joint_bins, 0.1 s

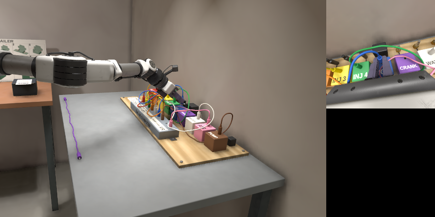R joints 16 89 -96 76 -128 48 55, 964 289 103, 71 29 -64, 37 -93 0, 12. Torso joints 629. Base. Camera 839 -816 443, 4 94 -33, 100 -2 6

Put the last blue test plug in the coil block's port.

128 128 128 128 128 128 128 0 128 128 128 128
